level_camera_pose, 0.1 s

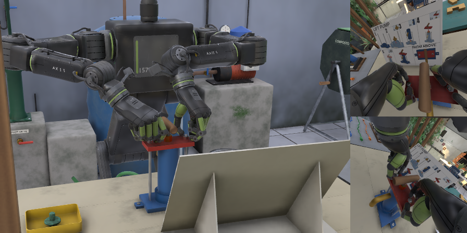R -58 434 1119, 18 98 5, 87 -13 -48, 8, tips 20 31 105, 18 63 108, 7 45 63, -10 41 57, -22 41 51. L 36 432 1151, -20 98 -7, -75 -11 65, 9, tips 18 -30 106, 18 -64 108, 6 -43 74, -9 -39 65, -21 -39 59. Base. Camera 612, 0 30 95, 100 -1 0
R486609530518598505587487452008t500500500i500500500m500500500r500500500l500500500 L509608538480598493425489565009t500500500i500500500m500500500r500500500l500500500 B500500500

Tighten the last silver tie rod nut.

R485609529518598506591486461002t498503501i501495500m500499511r500499510l501498508 L508608538481598494404483524002t500495500i500505500r499499501
